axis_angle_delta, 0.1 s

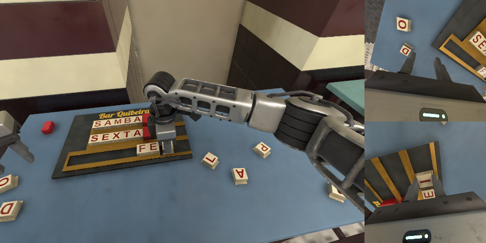R 441 47 36, 0 -1 -100, -98 -18 0, 33. L 325 387 122, 0 0 -100, 51 -86 0, 48. Base. Head 0 46. Camera 120 0 468, 70 0 -72, 0 -100 0

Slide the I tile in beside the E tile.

right position: -0.1 0.5 -0.1; gripper: 2.2
left position: 0.0 0.0 0.0
base: 0.0 0.0 0.0
